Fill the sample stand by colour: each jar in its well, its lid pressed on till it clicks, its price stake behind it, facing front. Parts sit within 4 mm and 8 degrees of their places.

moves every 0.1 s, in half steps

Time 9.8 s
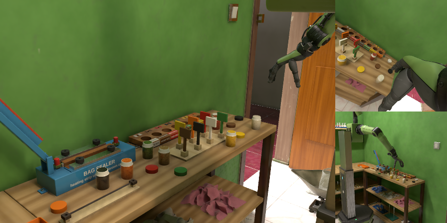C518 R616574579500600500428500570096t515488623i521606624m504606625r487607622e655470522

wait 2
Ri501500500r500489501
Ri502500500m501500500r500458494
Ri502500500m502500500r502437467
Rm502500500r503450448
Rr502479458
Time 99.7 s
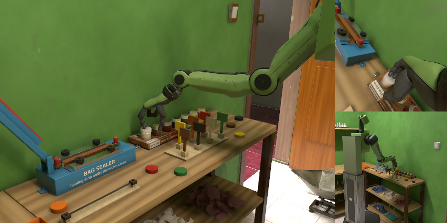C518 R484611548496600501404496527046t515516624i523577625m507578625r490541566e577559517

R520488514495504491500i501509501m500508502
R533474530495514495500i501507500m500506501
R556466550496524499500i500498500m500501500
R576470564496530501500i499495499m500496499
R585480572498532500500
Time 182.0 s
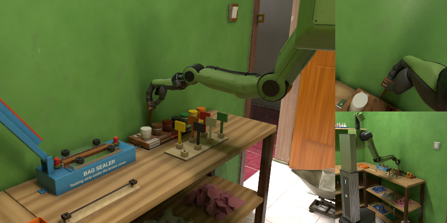C518 R483593562463592516430461560004t515538624i523557625m506556625r490543556e582559504

R498516498503496496500
hold
hold
R500500500500500500500
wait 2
R500504500
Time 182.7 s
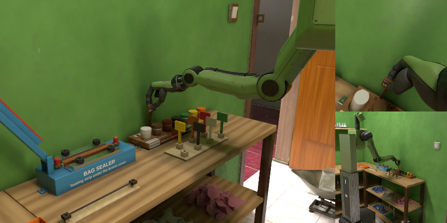C518 R483595562464592516429462559004t515538624i523557625m506556625r490543556e582559503

R500508500
R500512500
R500512500
R500512498
R498510500
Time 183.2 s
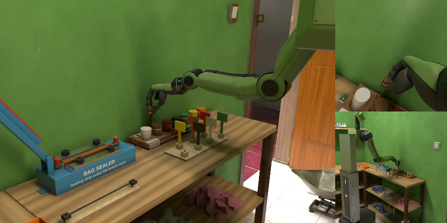C518 R483598562464592516429462559004t515538624i523557625m506556625r490543556e582559503

R500512500
R500510500
R498510500
R498508502
R498506502
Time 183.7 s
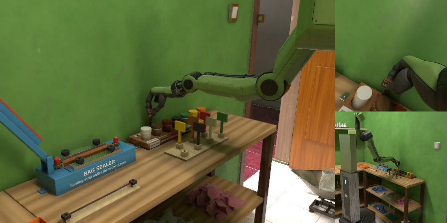C518 R483601562464592516429462559004t515538624i523557625m506556625r490543556e581559504

R500506502
R500508500
R500508502498500500500
R497506504498502500500
R497506506498502500500
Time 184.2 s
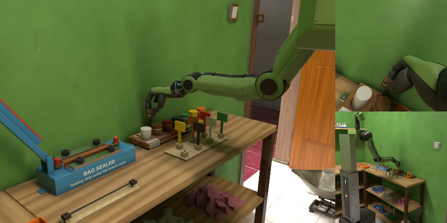C518 R483601563463592516430461560003t515538624i523557625m506556625r490543556e580558504

R497508506498502502500
R497508504499502504500t500509497m500494497
R497508504501502506500
R500508502503500507500
R499510504503500507500
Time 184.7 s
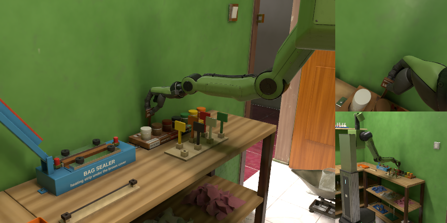C518 R482601564459590517432458560004t515538624i523557625m507556625r490543556e580558504

R499510506503502509500
R500500500500500498500
hold
hold
hold
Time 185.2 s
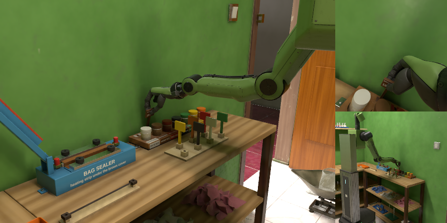C518 R481601564459589518432457560004t514538624i523557625m507556625r490543556e581558504

hold
hold
R503488496
R505476495498500498500
R505468493499500494500
